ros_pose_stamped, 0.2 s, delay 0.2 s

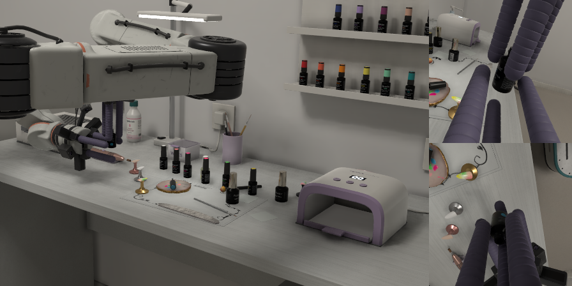R 546 25 151, 3 6 -100, -86 -50 -6, 22. L 548 26 114, 0 -100 -1, -87 -1 50, 38. Camera -436 -976 501, 79 56 -26, 58 -81 3
right_pose: {position: {x: 0.5464, y: 0.0245, z: 0.1512}, orientation: {x: -0.866, y: 0.499, z: 0.004, w: 0.035}}
right_gripper: {position: 0.0222}
left_pose: {position: {x: 0.5479, y: 0.0264, z: 0.1142}, orientation: {x: 0.614, y: -0.355, z: 0.355, w: 0.610}}
left_gripper: {position: 0.0384}

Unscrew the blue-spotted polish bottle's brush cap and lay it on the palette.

right_pose: {position: {x: 0.5463, y: 0.0247, z: 0.1515}, orientation: {x: -0.866, y: 0.498, z: 0.003, w: 0.035}}
right_gripper: {position: 0.0003}
left_pose: {position: {x: 0.5481, y: 0.0315, z: 0.1142}, orientation: {x: 0.614, y: -0.354, z: 0.356, w: 0.610}}
left_gripper: {position: 0.0422}
